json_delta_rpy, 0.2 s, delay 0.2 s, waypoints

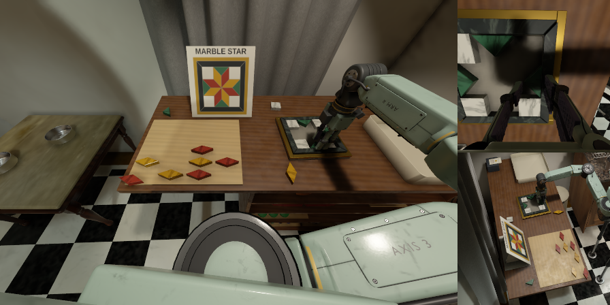R 670 -309 858, 0 0 -100, -99 -15 0, 41. Base. Camera 231 7 1302, 61 6 -79, 10 -100 0

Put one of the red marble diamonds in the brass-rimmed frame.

{"arm": {"position": {"x": -23.6, "y": 60.2, "z": 34.8}, "rotation": {"roll": 0.0, "pitch": 0.0, "yaw": -0.5}}}
